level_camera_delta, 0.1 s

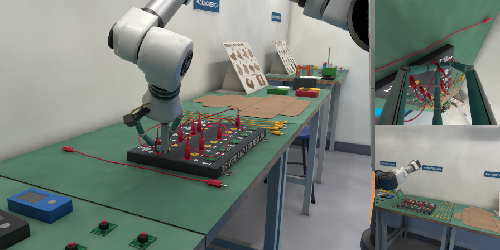R -67 251 795, -12 75 65, -21 -66 72, 11, tips 0 -7 197, 13 6 198, -12 7 198. Base. Camera 1102, 0 25 97, 100 -1 0

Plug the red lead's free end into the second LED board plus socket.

R499499503477500496502t500497501i500500500m500500500 B500500500
